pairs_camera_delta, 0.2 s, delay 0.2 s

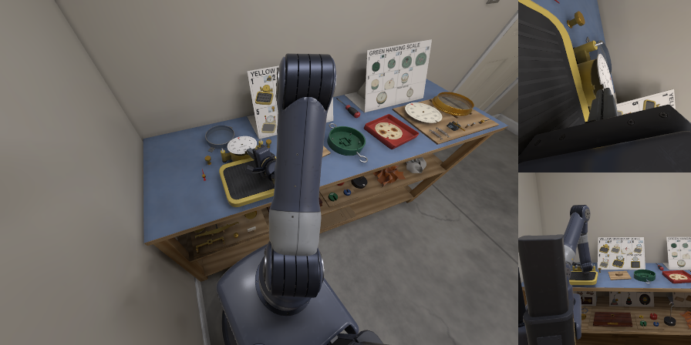R -36 -84 812, -53 -44 72, -17 -78 -60, 1. Base. Camera 675, 0 -61 -79

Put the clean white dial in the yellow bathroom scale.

position x=+0 y=+5 z=+5 rotation rx=-4.1 ry=+2.0 rz=-1.5 grip=-1 | base forward=+0 left=+0 turn_left=+0.0
